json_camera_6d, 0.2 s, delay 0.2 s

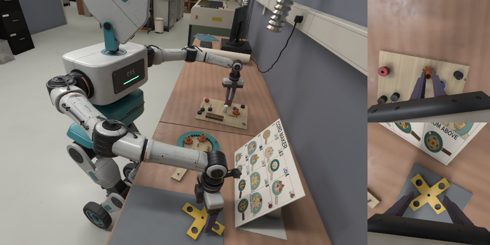R 70 326 730, -8 80 59, 19 59 -78, 98. L 309 -143 1417, -8 81 59, 100 3 9, 19. Base. Camera 730, 8 -81 -59
{"right": {"position": [0.070, 0.326, 0.730], "rotation": [0.979, -0.049, 0.199, 0.189, 0.591, -0.784], "gripper": 0.098}, "left": {"position": [0.309, -0.143, 1.417], "rotation": [-0.052, -0.590, 0.806, 0.995, 0.034, 0.089], "gripper": 0.019}, "base": [0.000, 0.000, 0.000]}

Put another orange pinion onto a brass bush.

{"right": {"position": [0.070, 0.326, 0.730], "rotation": [0.979, -0.049, 0.199, 0.189, 0.591, -0.784], "gripper": 0.098}, "left": {"position": [0.310, -0.167, 1.393], "rotation": [-0.056, -0.590, 0.805, 0.995, 0.031, 0.092], "gripper": 0.000}, "base": [0.000, 0.000, 0.000]}
